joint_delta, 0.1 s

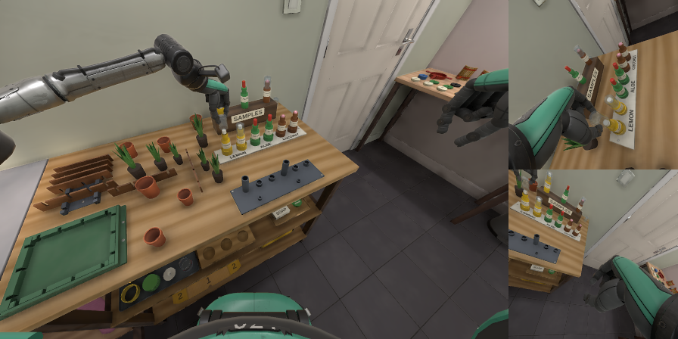R joints 145 102 -108 126 -90 84 -164, 391 -370 272, 0 0 -100, 98 18 0, 10, tips 15 29 125, 15 65 125, 6 43 74, -10 40 66, -21 39 59. L joints 99 39 -89 85 77 -58 25, 625 105 162, 0 0 -100, -91 43 0, 13, tips 15 -27 124, 15 -66 125, 6 -44 64, -10 -42 58, -22 -41 52. Torso joints 252. Base. Head 0 42. Camera 133 0 462, 66 0 -75, 0 -100 0

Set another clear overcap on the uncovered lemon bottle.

R500500500500500500500499t500500500i500499500m500500500r499500500l500500500 L496496501490508498490487t500492498i500507498m500500500r500501500l500500500 B500500500
